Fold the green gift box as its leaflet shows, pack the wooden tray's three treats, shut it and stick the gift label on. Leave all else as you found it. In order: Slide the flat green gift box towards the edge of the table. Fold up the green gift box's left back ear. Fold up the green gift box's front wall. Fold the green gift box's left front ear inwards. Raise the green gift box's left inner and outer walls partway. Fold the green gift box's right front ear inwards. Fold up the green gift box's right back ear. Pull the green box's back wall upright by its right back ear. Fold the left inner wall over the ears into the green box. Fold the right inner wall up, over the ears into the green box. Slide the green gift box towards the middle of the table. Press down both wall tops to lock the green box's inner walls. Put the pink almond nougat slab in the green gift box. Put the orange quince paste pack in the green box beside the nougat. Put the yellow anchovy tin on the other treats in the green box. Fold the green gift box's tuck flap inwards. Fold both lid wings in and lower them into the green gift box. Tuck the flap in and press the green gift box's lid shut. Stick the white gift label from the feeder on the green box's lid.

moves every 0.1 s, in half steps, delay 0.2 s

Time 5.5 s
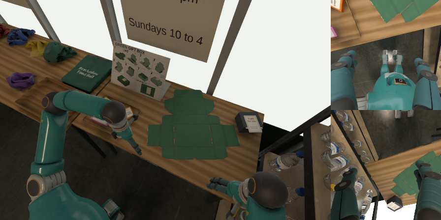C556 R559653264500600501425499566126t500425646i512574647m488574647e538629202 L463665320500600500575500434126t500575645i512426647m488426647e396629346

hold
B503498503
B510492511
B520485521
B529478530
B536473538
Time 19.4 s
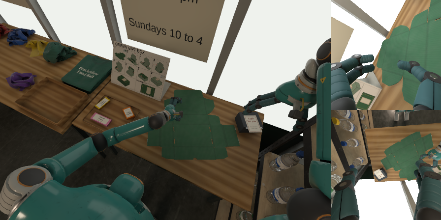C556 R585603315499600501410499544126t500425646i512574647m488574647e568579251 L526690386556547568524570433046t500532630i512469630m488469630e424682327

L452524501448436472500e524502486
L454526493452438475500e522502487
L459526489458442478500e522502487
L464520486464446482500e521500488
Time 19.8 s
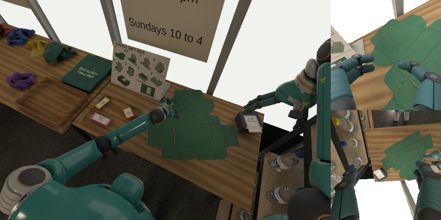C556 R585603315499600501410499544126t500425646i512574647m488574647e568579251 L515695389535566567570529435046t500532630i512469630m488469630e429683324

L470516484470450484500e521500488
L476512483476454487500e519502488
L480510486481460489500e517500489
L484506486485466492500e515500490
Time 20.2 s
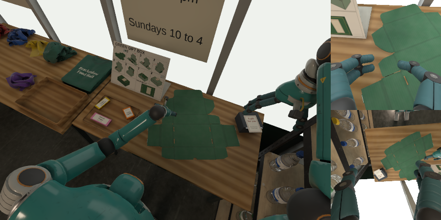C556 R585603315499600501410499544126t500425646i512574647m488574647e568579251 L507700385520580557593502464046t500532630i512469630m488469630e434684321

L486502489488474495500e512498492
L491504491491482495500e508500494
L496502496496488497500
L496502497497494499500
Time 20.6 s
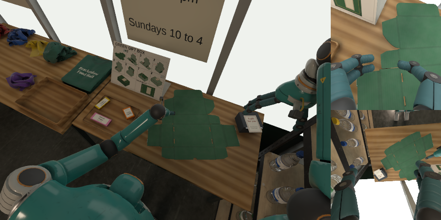C556 R585603315499600501410499544126t500425646i512574647m488574647e568579251 L503702382512585551599493490046t500532630i512469630m488469630e437684319

L500500500
hold
hold
L500500500
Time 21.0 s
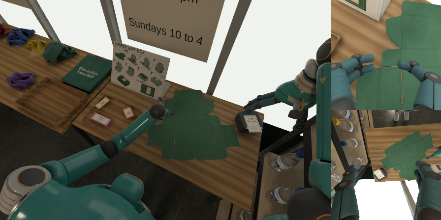C556 R585603315499600501410499544126t500425646i512574647m488574647e568579251 L502703381510586549599491496046t500532630i512469630m488469630e438684318

R499502503
R495512513504498504500
R486528531508494512500
R476546550512490521500
R464560567519490531500
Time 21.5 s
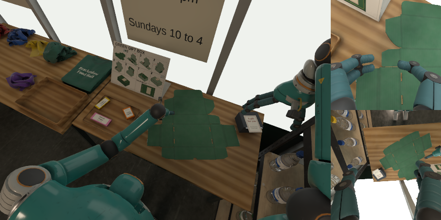C556 R584605317497600503410496543126t500425646i512574647m488574647e568580252 L502702381510586549599491496046t500532630i512469630m488469630e438684318

R455570580526492539500e518542518
R446576589529494546500e518550518
R440576596535500552500e523562520
R441570603536508560500e522572518
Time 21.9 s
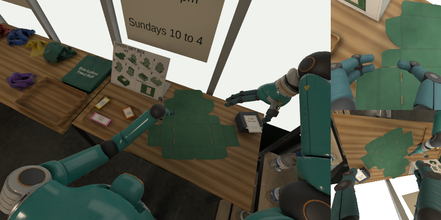C556 R575618333473595517411469534126t500425646i512574647m488574647e571587256 L502703381510586549599491495046t500532630i512469630m488469630e438684318

R450562603536518565500e521580516
R469558600535528567500e523586511
R492550593533538566500e521586503
R519556584526548565500e519590497
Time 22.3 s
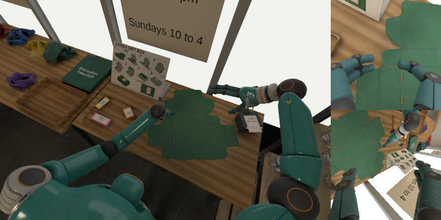C556 R563632355439567542438427527126t500425646i512574647m488574647e575602261 L502703382510586549599491496046t500532630i512469630m488469630e438684318

R542558573519554562500e516586492
R562568559512556556500e514582488
R573578544504556549500e512576488
R578578531499552543500e510568484
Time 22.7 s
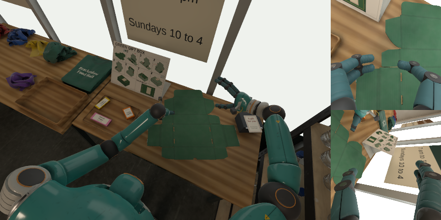C556 R568643373437527573487404525126t500425646i512574647m488574647e579620261 L502702382510586550599491495046t500532630i512469630m488469630e438684318

R572572516497546535500e505556484
R561570506495538527500e505544487
R545548500496528520500
R526536498496516511500
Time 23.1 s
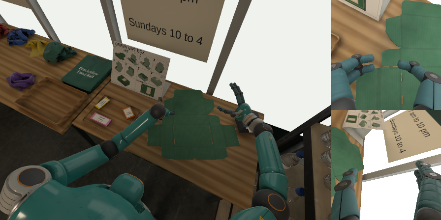C556 R585659379461513591525406524126t500425646i512574647m488574647e580635258 L502703382510586549599491496046t500532630i512469630m488469630e438684318

R510514502
hold
hold
hold
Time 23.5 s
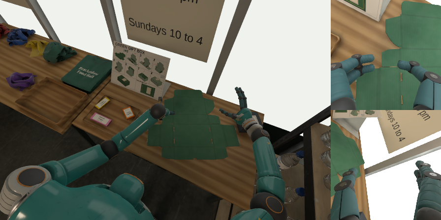C556 R590664379470512595534409522126t500425646i512574647m488574647e580640257 L502702382510586550599491495046t500532630i512469630m488469630e438684318

hold
R499498503501502502500
R496494511502504504500
R493490521503508505500
R490484534506512508500
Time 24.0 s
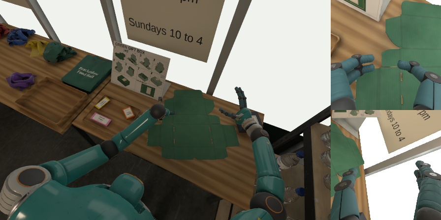C556 R590664379471511595535409522126t500425646i512574647m488574647e580640257 L502702382510586549599491495046t500532630i512469630m488469630e438684318

R487480542508516512500
R485480547508522516500
R485478552506526522500
R487482551504528527500
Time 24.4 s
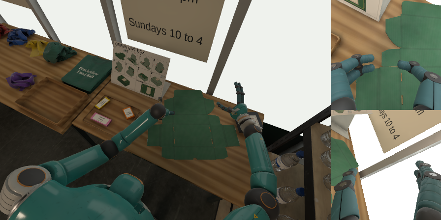C556 R588661387479505598543411514126t500425646i512574647m488574647e578642260 L502703382510586549599491496046t500532630i512469630m488469630e438684318

R488490548500532531500
R489502541496534538500
R489514532492534542500
R489532523485532546500
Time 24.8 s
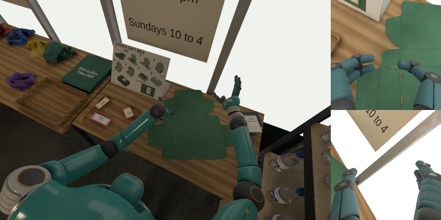C556 R585657398501501600563422501126t500425646i512574647m488574647e572648266 L502702382510586549599491496046t500532630i512469630m488469630e438684318

R485546514478528546500e454542525
R479558503475526548500e453544523
R480570492469522546500e453542518
R483574479465518542500e458536514
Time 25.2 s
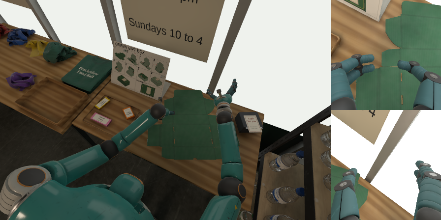C556 R583666402520518596585448492126t500425646i512574647m488574647e563657272 L502702382510586549599491496046t500532630i512469630m488469630e438684318

R485574469464512536500e462530510
R488574461464506531500e468528507
R486570458465502528500e471524505
R480566459469498527500e475520503
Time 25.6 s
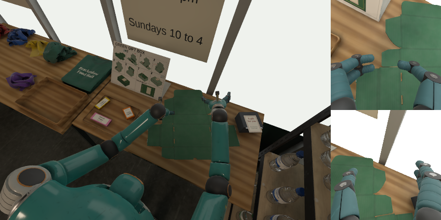C556 R580683397521547586596473492126t500425646i512574647m488574647e554666274 L502702382510586550599491495046t500532630i512469630m488469630e438684318

R476556461474494524500e477516503
R475548463478494522500e481514503
R477540467480494519500e485512501
R481530476485494514500e487510502
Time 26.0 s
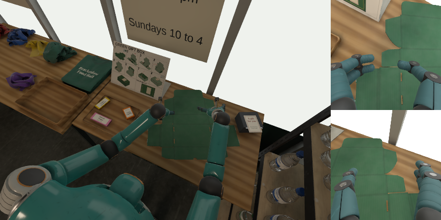C556 R575696388507567574600492498126t500425646i512574647m488574647e548670275 L502702382510586550599491495046t500532630i512469630m488469630e438684318

R486516485492496511500e492504502
R492510493e496502500
R499502498498498501500
hold
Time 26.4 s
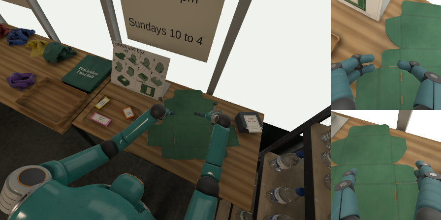C556 R571703383497574567600502502126t500425646i512574647m488574647e546673275 L502702382510586550599491495046t500532630i512469630m488469630e438684318

R502498499500500500500
R500498500
Rt500490495i500511495m500511495
Rt500482489i500521488m500521488
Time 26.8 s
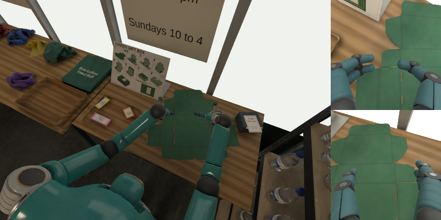C556 R571703383497574567600502502126t500425646i512574647m488574647e546673275 L502703382510586549599491496046t500532630i512469630m488469630e438684318

Rt500482488i500521487m500521487
Ri500518488m500518488
Ri500511492m500511492
hold
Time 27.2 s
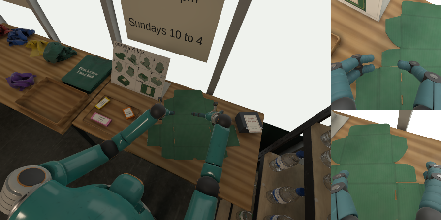C556 R571703383497574567600502502126t500408635i512593636m488593636e546673275 L502702382510586549599491495046t500532630i512469630m488469630e438684318

hold
hold
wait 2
R510530506503500501500 L501530506
R519560511506500499500 L502560513
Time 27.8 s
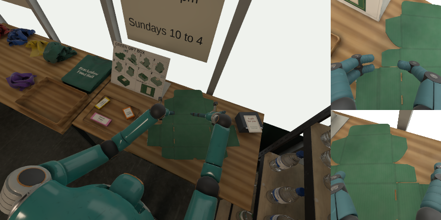C556 R571703383497574567600502502126t500405633i512602630m488602630e546673275 L502702382510586549599491495046t500532630i512469630m488469630e438684318

R518568509506502499500 L501570511
R512554507506502499500 L502556508
R506544504504500500500 L502546504502502499500
R501540502 L500540500
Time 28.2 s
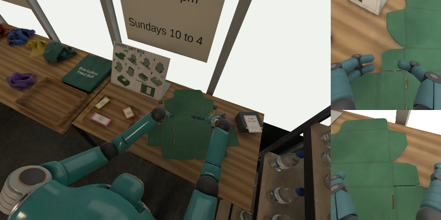C556 R574714385498572570600502502126t500405633i512602630m488602630e545673276 L502714384510586549600491496046t500532630i512469630m488469630e437686316

R499532503 L500532500
R500526500 L500524500e494504501
L500514500
R499506498
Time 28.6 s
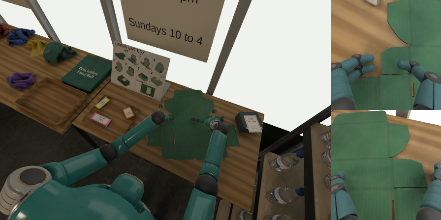C556 R574722385497571571600502502126t500405633i512602630m488602630e544672277 L503722384511586550599491495046t500532630i512469630m488469630e436688314

hold
R500502500
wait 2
R500504500 L500504500
R500506500 L500506500
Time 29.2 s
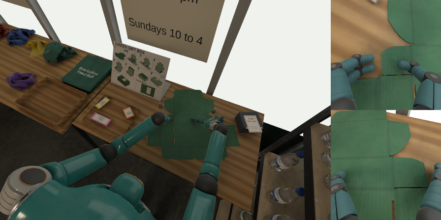C556 R574723385498571570600501502126t500405633i512602630m488602629e544672277 L503723384511586550599491495046t500532630i512469630m488469630e435688315

R500506500m500499501
L500504500
Rm500498503 Lm500499501
Rm500497503
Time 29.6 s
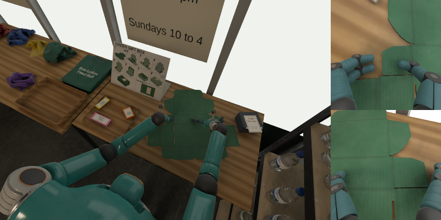C556 R574723385498571571600501502126t500405633i512602630m488603629e544671277 L502723384511586550599491495045t500532630i512469630m488470630e435688314

R500504496m500496504 L500504496
R495504476497504504500m500495504 L495504476500508500500m500498502
R485504452496510504500m500501499 L490504453500516500500
R480506436493512504500m500504496 L484504441498522501500
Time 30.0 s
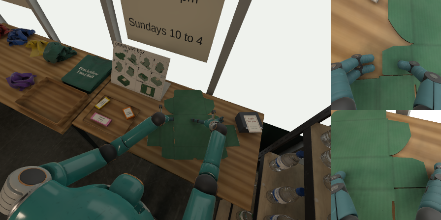C556 R574723385498571571600500502126t500405633i512602630m488602630e544672277 L502723384511586550599491495045t500532630i512469630m488470630e435689314

R481506434493514504500m500501498 L481504438498526501500m500497502
R482502437493514504500 L474504443500528500500e444534476
R482502437493514504500m500496503 L467504447500530500500m500497502e437530480
R482502437493516504500m500498502 L462504450500530500500m500496502e435528481
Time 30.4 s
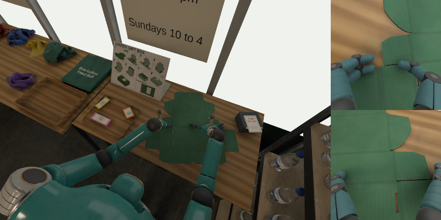C556 R571724373504574567600500494126t500405633i512602630m488605627e541687265 L500723373518586548597491480045t500532630i512469630m488470630e428696309

R483502435491516504500 L459504449498530501500
R482504437491516504500m500498503 L458504451498524501500
R479504439491516504500m500495505 L456504452498514501500
R474502439491516504500m500494506 L456506452
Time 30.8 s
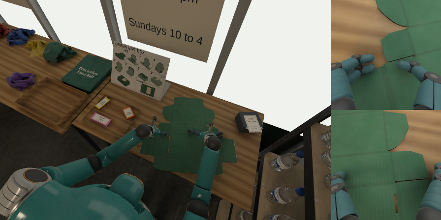C556 R568724360510577563599501484126t500405633i512602630m488603628e537696255 L493723362528586543591491459045t500532630i512469630m488470630e415702305

R472502438492516506500m500492507 L457506454
R470504439492518506500m500492507 L472506469m500497502
R471506441492518506500m500494505
R469506442492516506500m500501499
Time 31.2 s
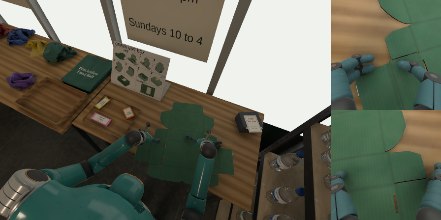C556 R563724347515581557596501473126t500405633i512602630m488601630e531702247 L484723352530586541588491453046t500532630i512469630m488469631e406706298

R467508443490516507500m500507493
R464508444488514508500
R461504448487510509500m500506494e477510480 L497504499499500498500
R458502451485506510500t500500501e484506486
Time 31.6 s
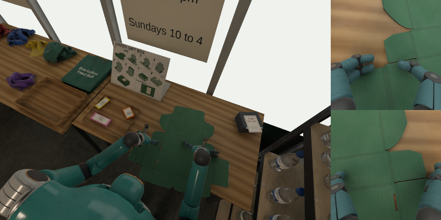C556 R556724334520584550593500463126t500405633i512602630m488602630e524706241 L483723350530586541588491453046t500532630i512469630m488469631e405706297

R457502454483502511500 L498506501500500500500
R472502471t500501501m500502498 L498506501
R490502489t500502501m500501499
R499502498498500501500t500502501
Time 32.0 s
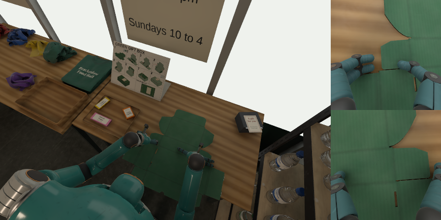C556 R548725324516590540591502458126t500404633i512602630m488606626e520708238 L483723350531586541588491453046t500532630i512469630m488469631e404706297

Rt500502500m500499500
hold
R501502502m500496504 L499506503
R500502504m500491508 L498506505m500497501 B498500500
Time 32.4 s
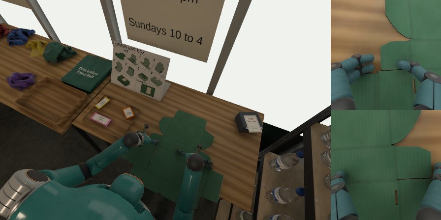C556 R546725322515591538591502458126t500405633i512602630m488607625e519708237 L483723350530586541588491453046t500532630i512469630m488469631e404706297

R499502507t500500501m500487510 L499506507 B497499500
R500500509m500485512 L498504510e494498510 B496498500
R500502513t500501503m500483513 L499504512 B495498500
R501504515t500500502 L500504513 B494498500
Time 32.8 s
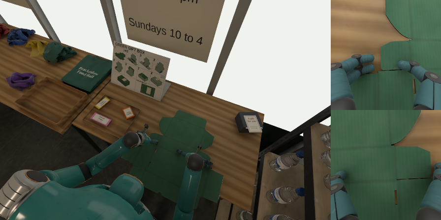C556 R546725322516591538591502458126t500406633i512602630m488603628e519708237 L483723350530586541588491453046t500532630i512469630m488469630e404706297

R500504518t500500501 L501504515 B493498500
R499506521t500498498m500489508 L500504518 B492497500
R500506522t500491492m500492506 L499504521 B491497500
R498506523t500489489m500495504 L500504522 B490496500
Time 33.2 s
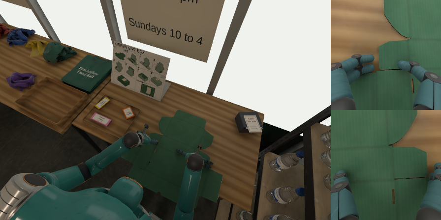C556 R547724322517591537591501458126t500405635i512602630m488599632e520707237 L483723350530586541588491453046t500532630i512469630m488469630e404705297

R499506525t500493493m500497502 L501504524 B490496501
R500504527t500504502m500499500 L502504526m500496502 B489495501
R501504529t500508507m500500499 L501504529 B488495500
R502502530t500508506 L502504530 B487495500
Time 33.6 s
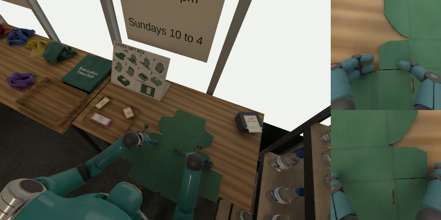C556 R546725322517591537591500458126t500396626i512602630m488600631e520705237 L483723350530586541588491453046t500532630i512469630m488469630e405704294

R504502531m500500501 L502504532 B486495500
R504502531m500498503 L501504533 B486495500
R504502531t500502502m500495505 L502504535m500497503 B485495500
R503502534 L502504537 B485494500
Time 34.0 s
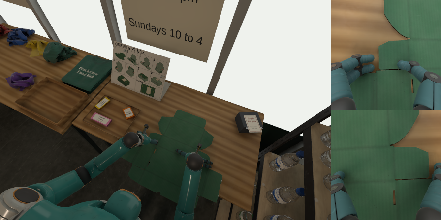C556 R546725323516591537591501458126t500404632i512602630m488603628e520703235 L483723350530586541588491453046t500532630i512469630m488469630e406702291

R503502534t500501501m500494505 L502504535 B485494500
R503504534m500496503 L502504537e500486522 B484494500
R503504534m500499501 L503506538 B484494500
R503504534m500499500 L502506537 B484494500
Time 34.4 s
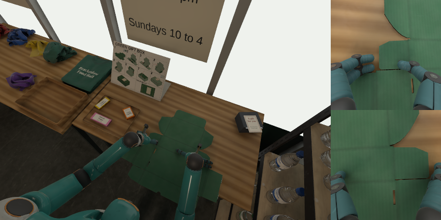C556 R546725323516591538591501458126t500405633i512602630m488602630e520700234 L483723350530586541588491453046t500532630i512469630m488469631e407700288

R504504536t500499500m500499500 L502506537m500496502 B484494500
R504504536m500503497 L502506537 B484494500
R503504534t500499499m500506494 L502506537 B484494500
R503504534 L502506537 B484494500
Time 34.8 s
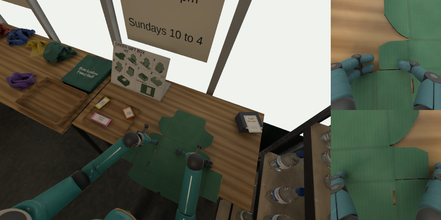C556 R546725323516591538591502458126t500405633i512602630m488602629e521696232 L483723350530586541588491453046t500532630i512469630m488469631e407697285

R503502534t500501500m500503497 L502504535 B485494500
R504500531 L502504535m500497502 B485494501
R504500531t500503501 L502506535 B486494501
R504500531t500503502m500499500 L501506533m500497501 B486495500
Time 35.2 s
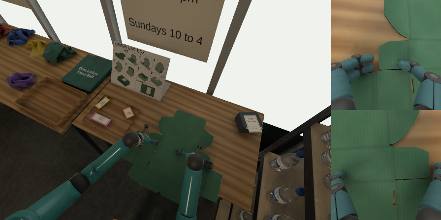C556 R546725323515591538591502458126t500404632i512602630m488606626e521692231 L483723350530586541588491453046t500532630i512469630m488468631e409694282

R503502530 L502504530 B487495500
R504502527499500498500t500502503m500499501 L502504530 B487495500
R503502525m500503497 L501504529 B488495500
R502502523t500501502 L502504526 B489496500
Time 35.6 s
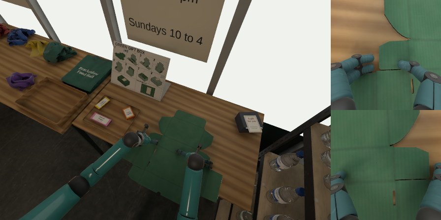C556 R546725323515591538591503458126t500406633i512602630m488605627e521687230 L483723350530586541588491453046t500532630i512469630m488469631e410691279

R502504523t500500501m500502498 L501504524 B490496500
R502504521t500499499m500499500 L500504522 B490497500
R503504519t500497497m500496504 L500504522 B491497500
R502502517t500493493m500497503 L500504518m500498501 B492497500
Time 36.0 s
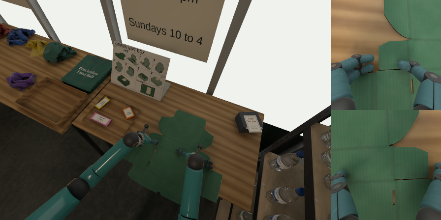C556 R547725323515591538591502458126t500405634i512602630m488607625e522682229 L483723350530586541588491453046t500532630i512469630m488468631e412688276

R501502515t500493493m500501499 L499504516 B493497500
R502502513t500499497m500502498 L500504513 B495498500
R500502509t500504503 L499504512m500499501 B496499500
R502502508t500505505 L498504510 B497499500
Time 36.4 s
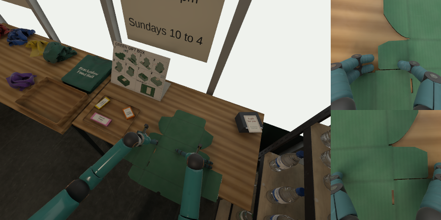C556 R547725322515591537591502459126t500400629i512602630m488605627e522679228 L483723350530586541588491453046t500532630i512469630m488468631e413686274

R501500506t500504504 Lm500499502 B497499500
Rt500504503 L500504504
Rt500505504m500498502
Rt500505504m500496503
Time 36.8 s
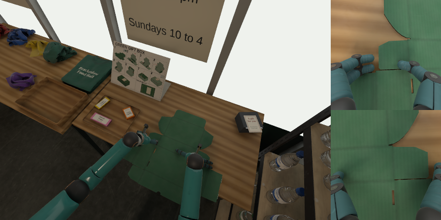C556 R546725323515591538591502459126t500403632i512602630m488606626e522677228 L483723350530586541588491453046t500532630i512469630m488469631e413685273

Rm500496504
Rt500503502m500497503
Rt500501500m500495504
Rt500499499m500497503
Rt500497497m500499500
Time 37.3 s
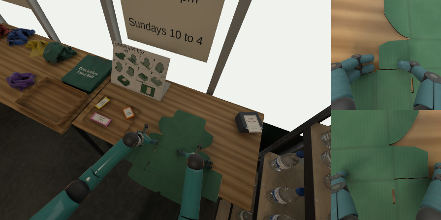C556 R546725323515591538591502459126t500407635i512602630m488604628e522677228 L483723350530586541588491453046t500532630i512469630m488469631e414685273

Rt500496497m500499501 Lm500498501
Rt500496497m500503497
R501500502t500498499m500505495 L500500500
R504492503t500501501
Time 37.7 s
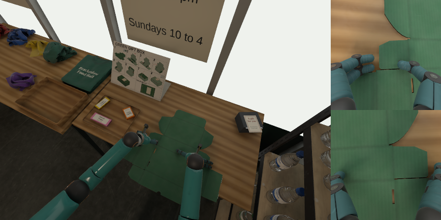C556 R547725322516591538591502458126t500404632i512602630m488602629e522677228 L483723350530586541588491453046t500532630i512469630m488469631e414685273

R510478506t500502502m500503497
R500468500499500498500t500502502 L496496506
R480464490496500497500m500498501 L493490512500498500500m500499500
R455476475492502497500m500496504 L494488516495496503500m500501499
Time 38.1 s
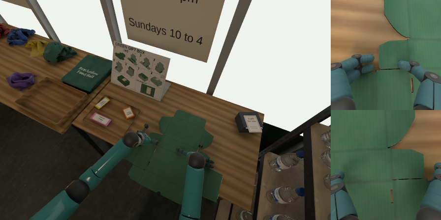C556 R548722323516591538591502458126t500404632i512602630m488606626e522676228 L483723350530586541588491453046t500532630i512469630m488468631e414685273

R436492465488504495500t500501500 L502494517487498504500
R439508465488502493500 L511500519481500507500
R458514478490502494500 L517506521478500511500
R480520490494502496500 L514508515484500508500
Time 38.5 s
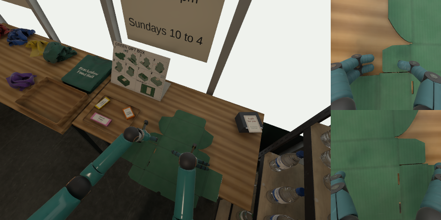C556 R537718317519593532590496457126t500405633i512602630m488603629e517679227 L482721354528589536589490455046t500532630i512469630m488468631e416681277

R492530497 L507512505493500504500
R497540499 L500514500
R499546498 L500512500
R499544498497500499500t500501501
